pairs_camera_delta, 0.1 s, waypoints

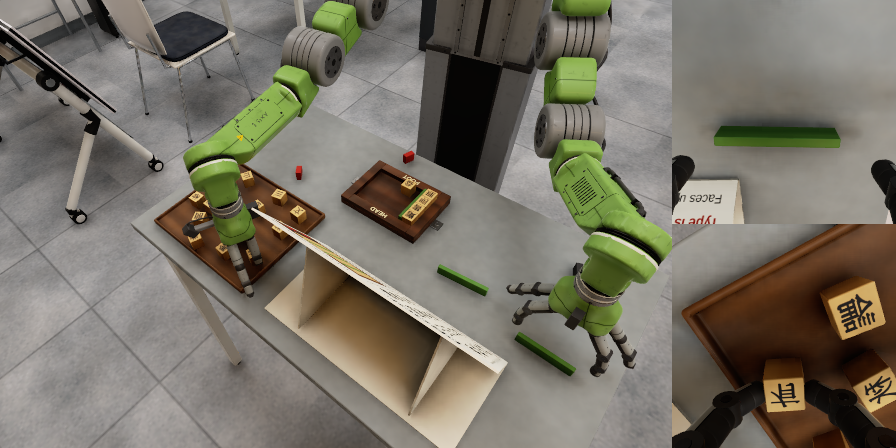R -189 64 933, 7 63 77, -40 -69 60, 126, tips 18 -100 131, 18 104 128, -18 19 148, -18 -19 148. L 378 187 749, 6 63 77, 73 50 -47, 126, tips 18 99 131, 18 -103 128, -18 -67 146, -18 68 147. Base. Camera 782, -6 -63 -77

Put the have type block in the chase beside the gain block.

R: position x=+0 y=+0 z=+0 rotation rx=+0.1 ry=-0.7 rz=-0.4 thumb thumb_x=+0 thumb_y=+0 thumb_z=+0 index index_x=+0 index_y=+0 index_z=+0 middle middle_x=+0 middle_y=-7 middle_z=-3 ring ring_x=+0 ring_y=+7 ring_z=-3 | L: position x=+0 y=+0 z=+0 rotation rx=+0.1 ry=+0.4 rz=+0.1 thumb thumb_x=+0 thumb_y=+0 thumb_z=+0 index index_x=+0 index_y=+0 index_z=+0 middle middle_x=+0 middle_y=+0 middle_z=+0 ring ring_x=+0 ring_y=+0 ring_z=+0 | base forward=+0 left=+0 turn_left=+0.0
